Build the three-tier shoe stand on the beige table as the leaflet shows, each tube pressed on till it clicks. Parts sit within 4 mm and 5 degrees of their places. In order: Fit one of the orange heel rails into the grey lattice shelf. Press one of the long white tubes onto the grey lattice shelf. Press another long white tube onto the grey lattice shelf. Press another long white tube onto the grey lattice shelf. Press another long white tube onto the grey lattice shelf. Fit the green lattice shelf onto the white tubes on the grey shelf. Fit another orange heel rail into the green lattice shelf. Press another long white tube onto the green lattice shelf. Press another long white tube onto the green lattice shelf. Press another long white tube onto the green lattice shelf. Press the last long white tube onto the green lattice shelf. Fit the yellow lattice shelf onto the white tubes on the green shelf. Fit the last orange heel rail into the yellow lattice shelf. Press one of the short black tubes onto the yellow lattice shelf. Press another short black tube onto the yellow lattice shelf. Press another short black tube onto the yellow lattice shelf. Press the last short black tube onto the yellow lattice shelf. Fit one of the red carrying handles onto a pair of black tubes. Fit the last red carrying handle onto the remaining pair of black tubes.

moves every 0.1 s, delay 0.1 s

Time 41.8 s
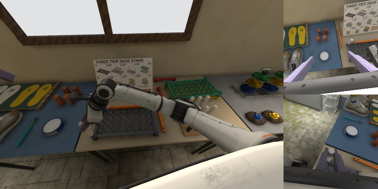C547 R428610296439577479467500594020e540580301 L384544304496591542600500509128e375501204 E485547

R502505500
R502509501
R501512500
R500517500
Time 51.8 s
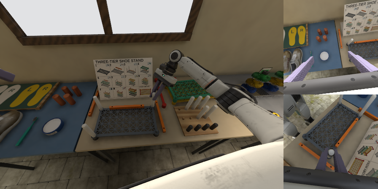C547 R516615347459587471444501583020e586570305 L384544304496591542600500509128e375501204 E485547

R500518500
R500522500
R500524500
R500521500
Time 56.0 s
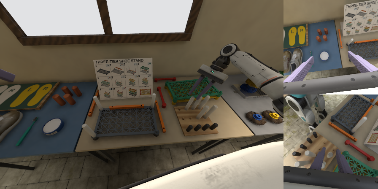C547 R577608345459587472443500582039e616557290 L384544304496591542600500509128e375501204 E485547

R500524501
R500524501500499500500
R500522500
R500518500
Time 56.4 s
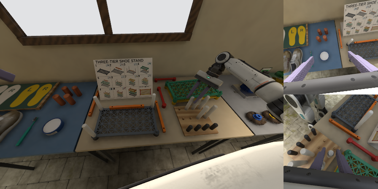C547 R577619345459586471442500581039e614560290 L384544304496591542600500509128e375501204 E485547

R500510500
hold
hold
hold
R500500500500500500460
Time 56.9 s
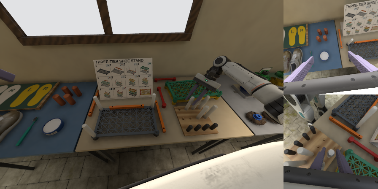C547 R577621345459587471442500581039e614561290 L384544304496591542600500509128e375501204 E485547

hold
hold
hold
hold
hold
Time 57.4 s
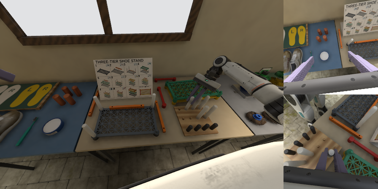C547 R577621345459587471442500581021e614561290 L384544304496591542600500509128e375501204 E485547

R500497500
R500484500
R497470498
R487463491e510485495
R476463483e511487493
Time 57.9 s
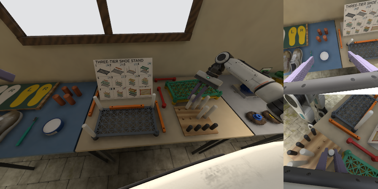C547 R575612344459587471442500582021e617557289 L384544304496591542600500509128e375501204 E485547

R466473475499501501500
R459485470499501501500
R456494467
R455500467
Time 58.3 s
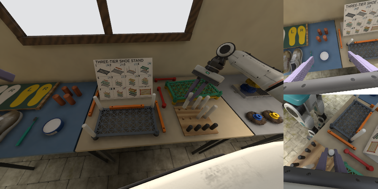C547 R560602333460587472443500582021e621555285 L384544304496591542600500509128e375501204 E485547

R456504468499501501500
R456507469
R456508469
R457509469
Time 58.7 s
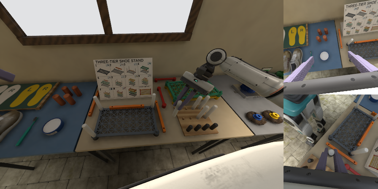C547 R543604320459587472443500582021e620558284 L384544304496591542600500509128e375501204 E485547

R459509470
R462510473e489512508
R469512478500501501500
R478511484
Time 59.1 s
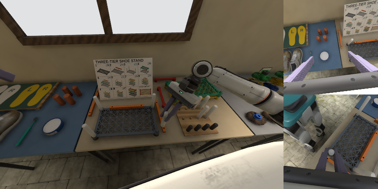C547 R523608305459587472444500583021e615564288 L384544304496591542600500509128e375501204 E485547

R489507492
R497502498
hold
hold
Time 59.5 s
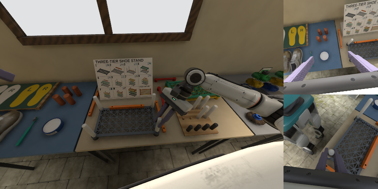C547 R519611302458586472444500583021e614566288 L384544304496591542600500509128e375501204 E485547

R501502501
R501505501500500499500
R501509501
R500512500
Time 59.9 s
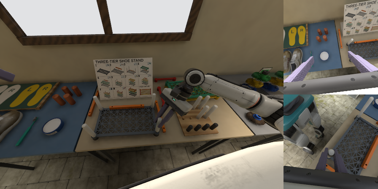C547 R519613302459587472444500583021e613567288 L384544304496591542600500509128e375501204 E485547

R500516500
R500518500
R500515500
R501518500
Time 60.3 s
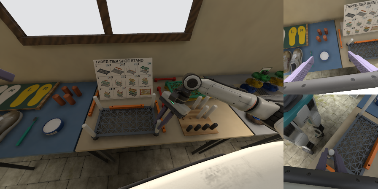C547 R519617303458587472444500583021e613568287 L384544304496591542600500509128e375501204 E485547

hold
R501517500
R501507500
R500498500
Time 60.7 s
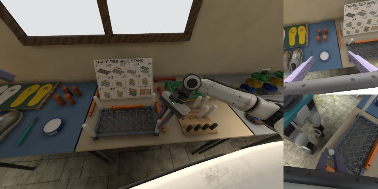C547 R519617303458586472444500583021e614568287 L384544304496591542600500509128e375501204 E485547

R500495500
hold
hold
hold
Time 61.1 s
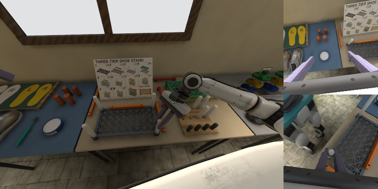C547 R519616302459587472444501583021e613568287 L384544304496591542600500509128e375501204 E485547

R500502501500500500519
R500505501
R500505500
hold
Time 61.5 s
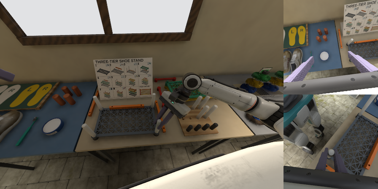C547 R519617302458586472444500583033e613568287 L384544304496591542600500509128e375501204 E485547

hold
hold
hold
hold
R500484501500500500496
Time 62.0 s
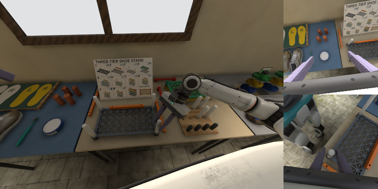C547 R519617302459587472444500583040e613568287 L384544304496591542600500509128e375501204 E485547

R501467503500501500500
R502457508500505500500
R503454513500509500500
R505462520500513500500
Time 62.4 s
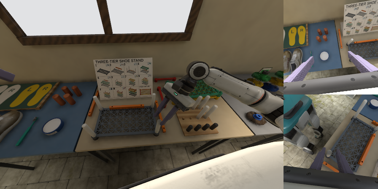C547 R520600306457587476451500587036e614562290 L384544304496591542600500509128e375501204 E485547

R507474526500517500500
R508487529500519499500
R507496529500519499500
R507502529500519500500
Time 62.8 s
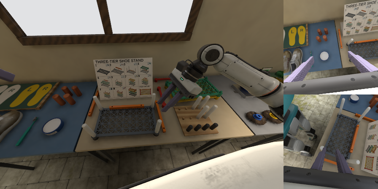C547 R523593318453587488476500597036e616558289 L384544304496591542600500509128e375501204 E485547

R508506529500519499500
R509508529501518499500
R509508529501518499500
R509508528500519499500
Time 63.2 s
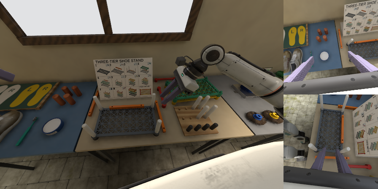C547 R527596331452588502505500600036e617558288 L384544304496591542600500509128e375501204 E485547

R509509528500519499500
R509509529500519499500
R509508529500519499500
R509508529501519499500
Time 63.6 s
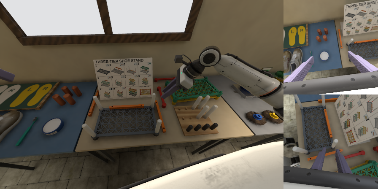C547 R531599344456589515534501594036e617559288 L384544304496591542600500509128e375501204 E485547

R509508528501519499500
R510508528500518499500
R510508528500518500500e495501505
R510508528500519500500
